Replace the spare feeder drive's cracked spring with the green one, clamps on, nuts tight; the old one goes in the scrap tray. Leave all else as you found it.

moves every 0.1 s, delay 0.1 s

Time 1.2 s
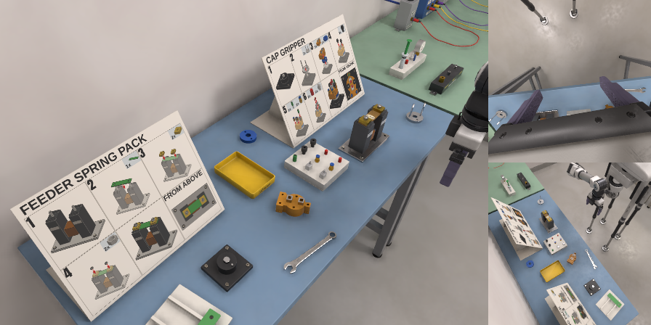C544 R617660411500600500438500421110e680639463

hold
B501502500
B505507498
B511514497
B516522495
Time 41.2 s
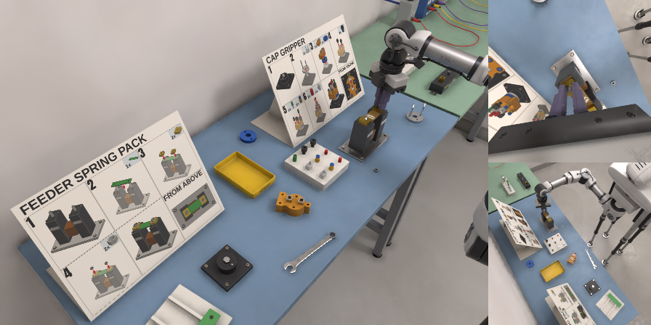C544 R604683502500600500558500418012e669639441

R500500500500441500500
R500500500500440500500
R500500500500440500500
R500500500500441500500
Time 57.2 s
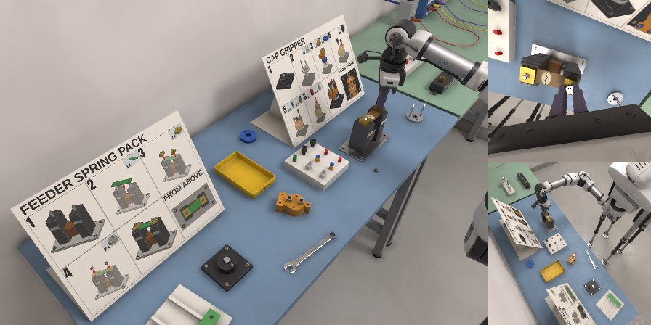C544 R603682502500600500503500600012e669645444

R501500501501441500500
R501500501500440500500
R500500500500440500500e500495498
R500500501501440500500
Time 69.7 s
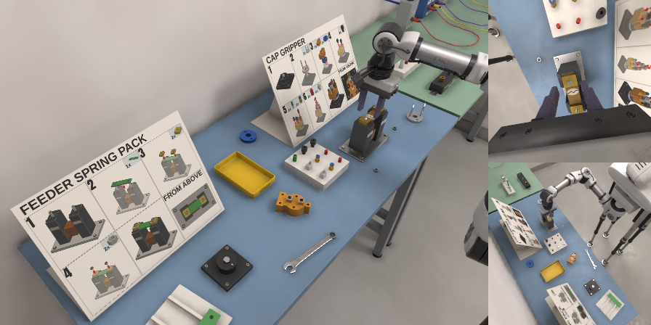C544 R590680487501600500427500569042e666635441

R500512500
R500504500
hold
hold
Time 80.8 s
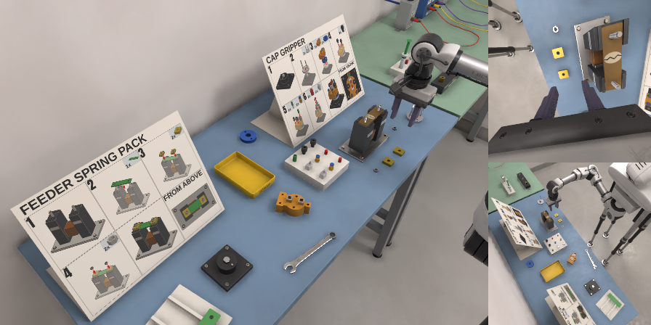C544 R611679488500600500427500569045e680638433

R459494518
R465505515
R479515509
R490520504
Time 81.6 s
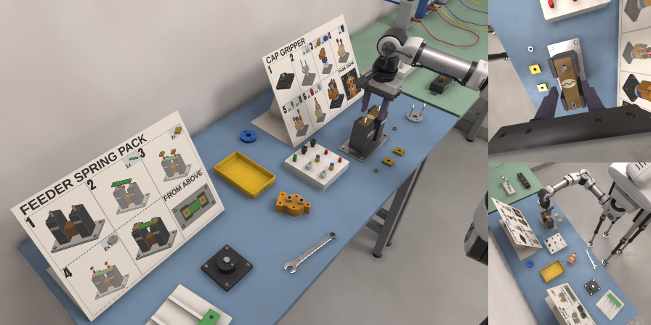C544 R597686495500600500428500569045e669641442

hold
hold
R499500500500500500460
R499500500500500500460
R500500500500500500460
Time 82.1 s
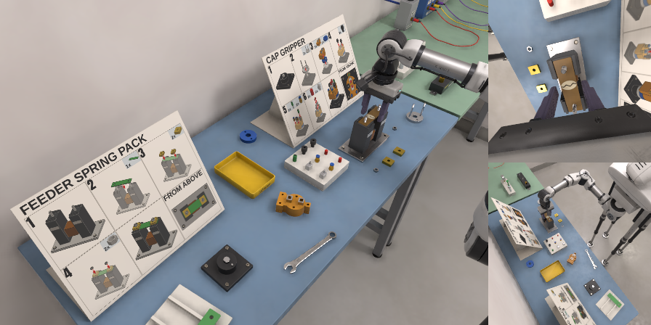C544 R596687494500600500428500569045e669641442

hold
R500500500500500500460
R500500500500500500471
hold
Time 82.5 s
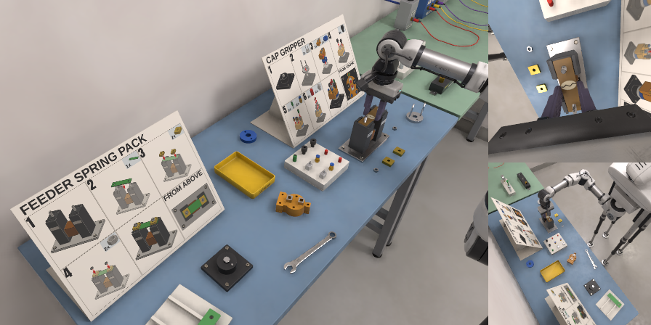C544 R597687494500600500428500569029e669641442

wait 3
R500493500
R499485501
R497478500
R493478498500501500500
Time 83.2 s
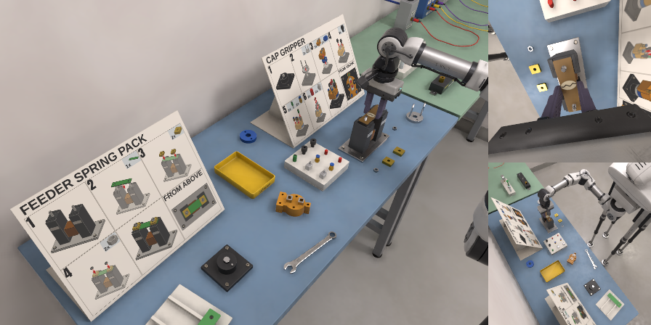C544 R596682495500600499428500569029e668639442

R479481492500504500500
R463486485500510500500
R451492481500517500500
R447496479500524500500
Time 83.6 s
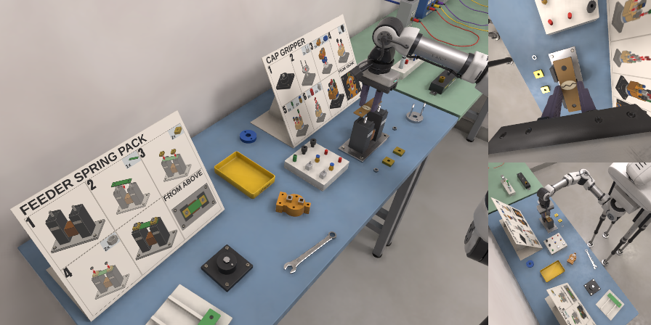C544 R586676491500600500434500575029e659634444

R445499478500528500500e463493509
R445501478500529500500e461499511
R444502478500529500500e459500509
R445503478500529500500
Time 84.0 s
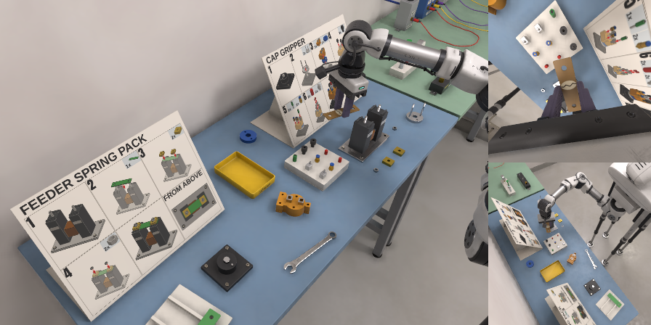C544 R561676481501600500472500596029e643632448

R445503478500529501500e456501506
R445504479500529501500e455506506
R445505479500529500500e453505503
R445506478500529500500
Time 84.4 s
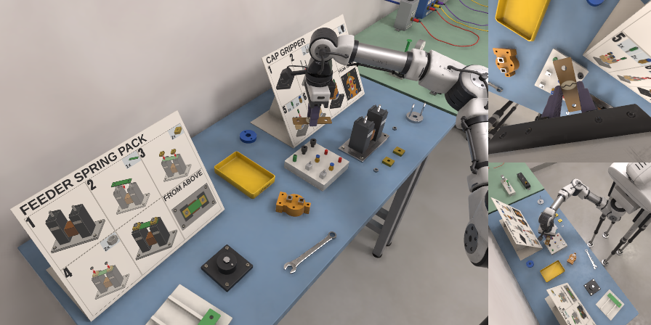C544 R542677474500600499507501600029e625633450

R445507478501529500500
R445508478501529500500
R445509478500528501500
R447511479500527501500
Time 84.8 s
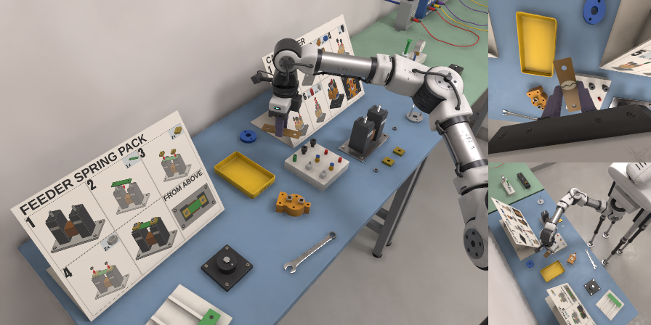C544 R519680465501600500546500589029e604633447

R452515481500521501500
R458518484500514500500
R473520490
R488519495501502500500
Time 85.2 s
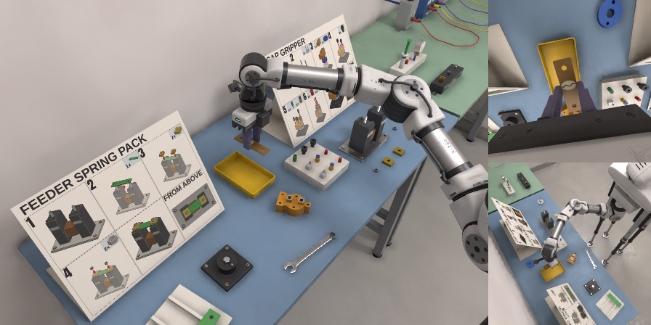C544 R501686458500600499567500574029e588637442

R498513500
R500504500500500501500
hold
hold
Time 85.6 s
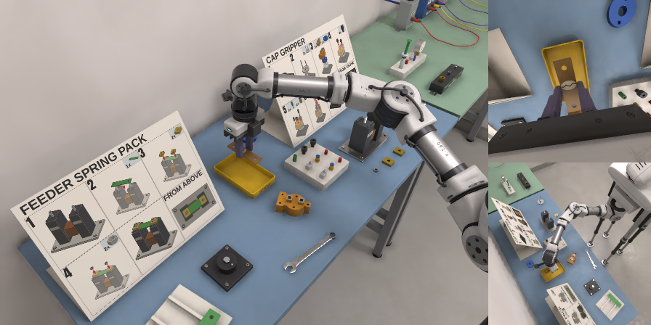C544 R499690457500600500568500573029e588639443

hold
R501510500
R501521499500501500500
R501534498
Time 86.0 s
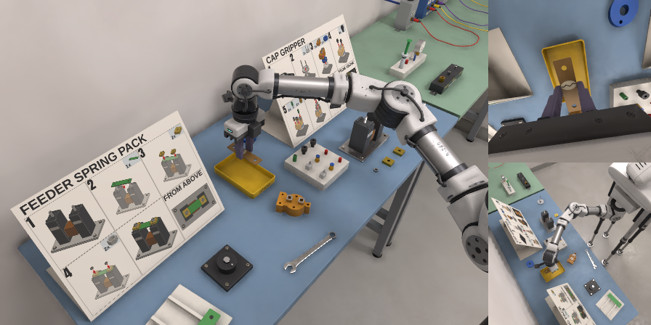C544 R499694457500600500568500573029e589640443

R500539498500501500500
R501535498500501500500
R500528499
R500521500
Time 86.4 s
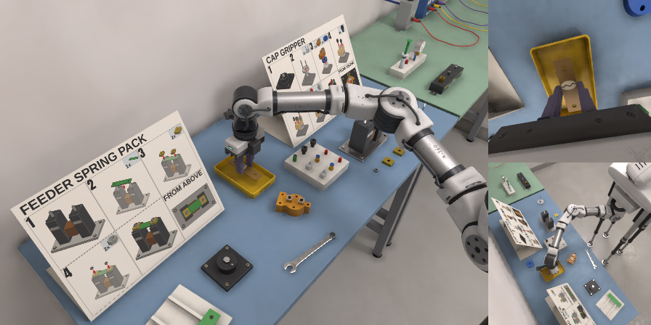C544 R499708457500600500569500572029e589646446

R500518500
R500510500
R500504500
hold
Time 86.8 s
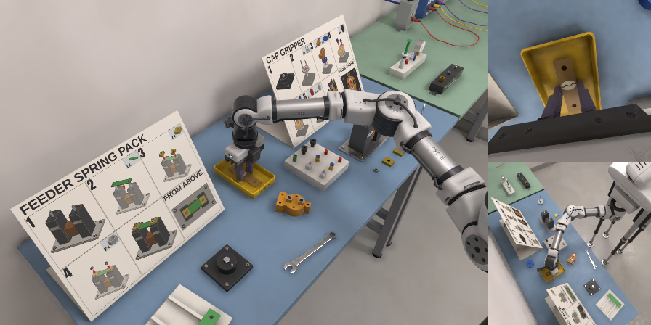C544 R499713457500600500569500572029e589648446

hold
R500500500500500500517
hold
hold
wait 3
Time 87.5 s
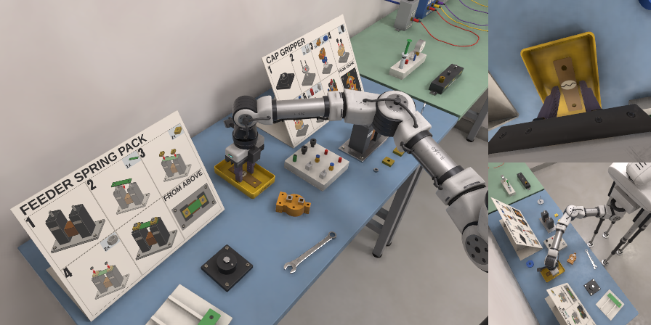C544 R499713457500600500569500572046e589648446

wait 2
R500492500
R500484500
R500477499
R499474496500499500500
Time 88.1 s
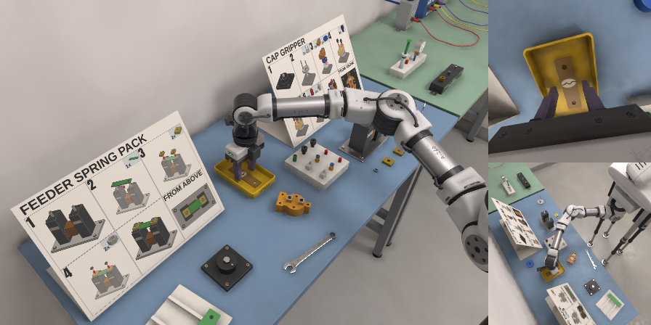C544 R499707457500600500569500572046e589646446

R497469485500496500500
R494467471500492500500
R492470457500485500500
R491476451500479499500
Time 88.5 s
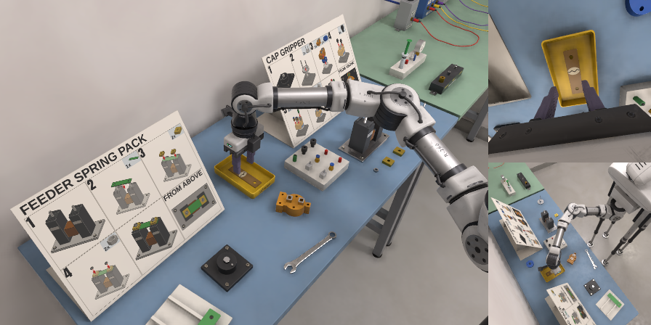C544 R498696449499600500564500577046e588639443

R490481447500476499500
R489485445500475500500
R489487445500474500500
R490490445500474500500
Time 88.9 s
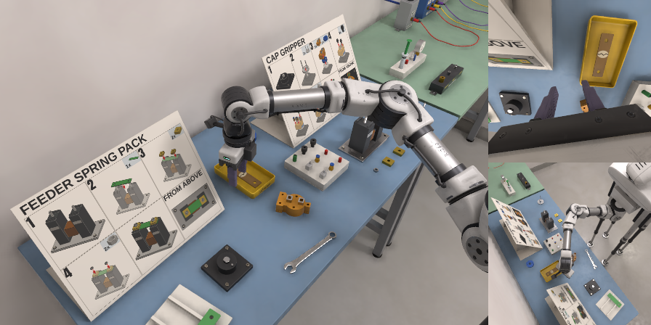C544 R493688425500600500530500595046e582636438

R489491444499474500500
R489492444499474500500
R489493444500474500500
R489494443500474500500
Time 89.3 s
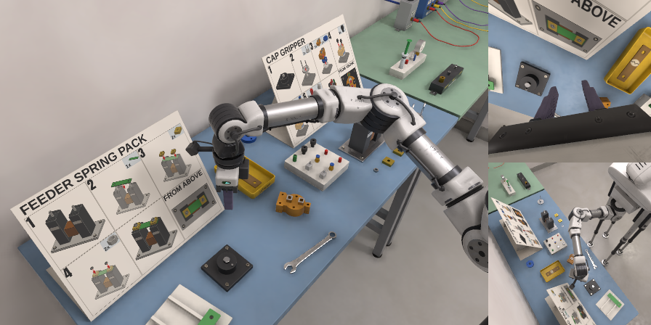C544 R488685402500600500494500600046e573635431

R489495443500475500500
R489495444500475500500
R489496444500474500500
R489497444499474500500
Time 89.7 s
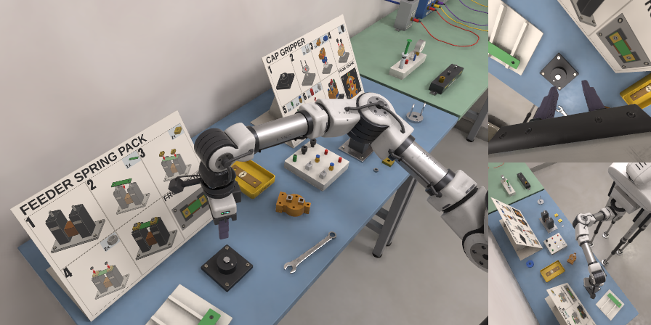C544 R484683382500600500463500593046e563636421

R489500444499474500500
R489502444500475500500
R489505444500476501500
R489509445500477501500
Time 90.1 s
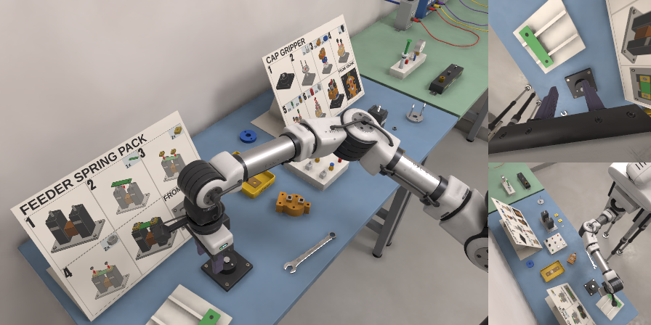C544 R479683357500600500430500571046e552638407

R490517452500483500500
R492524460500489500500
R495527476500494500500
R498524490
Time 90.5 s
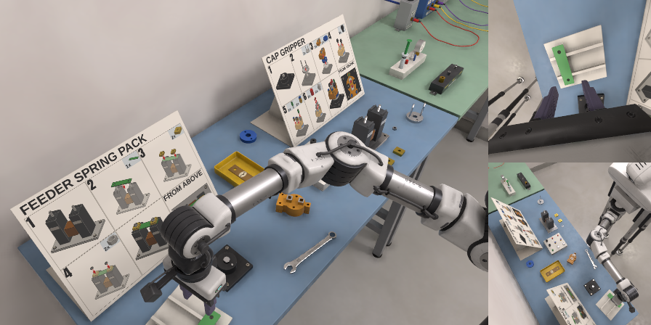C544 R475691341501600500418500558046e546643396

R500515499
hold
hold
hold
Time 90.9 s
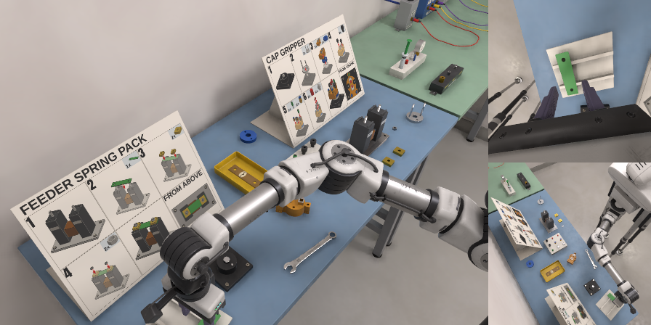C544 R475696340500600500418500557046e545645396

hold
R500508499
R500518497500499500500
R500528497500498500500
R500531497
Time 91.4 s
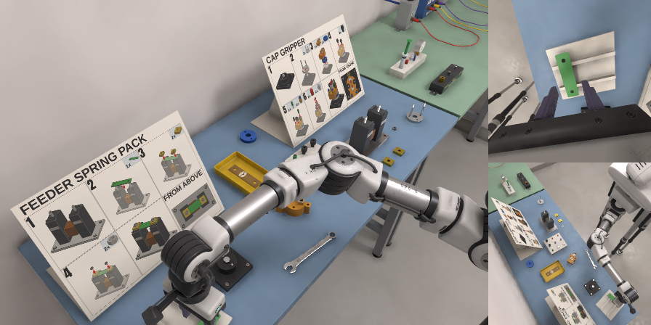C544 R475700339500600500417500556046e545648397

R500528498
R500520499
R500510500
hold
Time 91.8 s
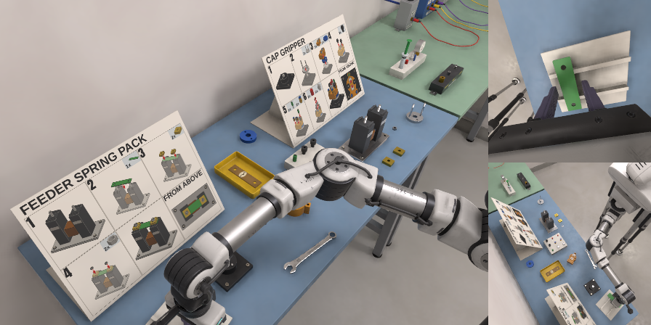C544 R475710339500600500417500555046e544652397

hold
hold
R500500500499500500460
R500500500500500500460
R500500500500500500460
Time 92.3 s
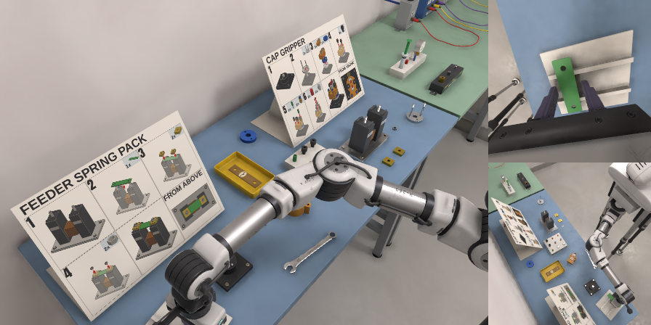C544 R475711339500600500417500555046e544652398

hold
R500500500500500500460
R500500500500500500470
hold
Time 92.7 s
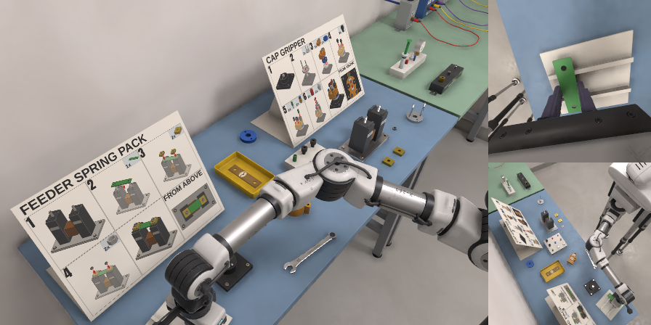C544 R475711339500600500417500555029e544652397

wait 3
R500491500
R501482501
R506469508
R513463517
R521463528
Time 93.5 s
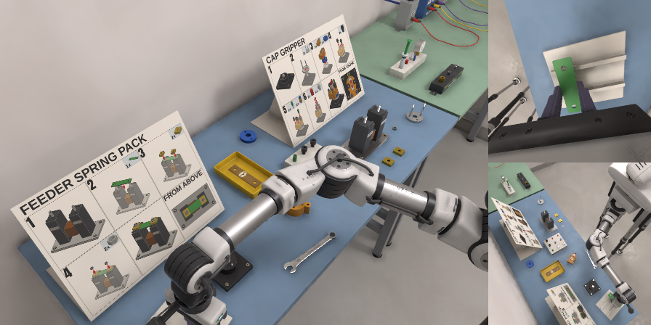C544 R477702341500600500417500555029e546646400

R528468537500501500500
R533474543
R535479546500502499500
R536483546
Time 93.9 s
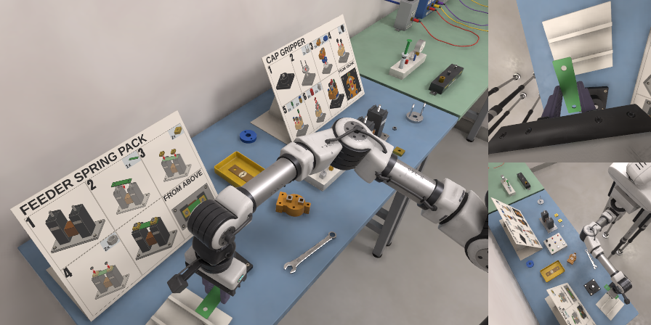C544 R490689358499600500417499556029e558639417

R536485547500502499500
R536487547
R536489548500502499500
R537490548500502499500
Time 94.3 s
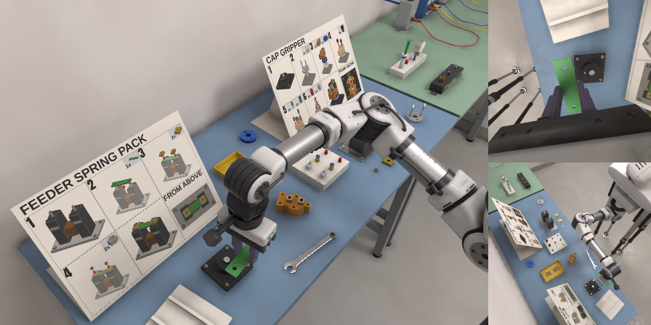C544 R504683377499600500419500558029e575636433

R537491548500502499500
R537492549
R537493548500502499500
R536494548
